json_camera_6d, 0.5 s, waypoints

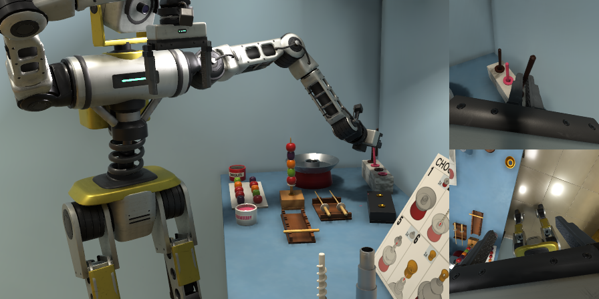R -89 -130 1043, 5 97 25, -85 17 -50, 110. L 501 -17 1710, 67 24 71, 69 15 -71, 7. Base. Camera 586, -5 -97 -25
{"right": {"position": [-0.089, -0.130, 1.043], "rotation": [0.527, 0.186, -0.829, -0.848, 0.172, -0.501], "gripper": 0.110}, "left": {"position": [0.501, -0.017, 1.710], "rotation": [0.278, -0.959, 0.062, 0.691, 0.155, -0.706], "gripper": 0.007}, "base": [0.000, 0.000, 0.000]}

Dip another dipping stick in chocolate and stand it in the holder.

{"right": {"position": [-0.089, -0.130, 1.043], "rotation": [0.527, 0.186, -0.829, -0.848, 0.172, -0.501], "gripper": 0.110}, "left": {"position": [0.504, -0.013, 1.710], "rotation": [0.270, -0.961, 0.063, 0.690, 0.148, -0.708], "gripper": 0.008}, "base": [0.000, 0.000, 0.000]}
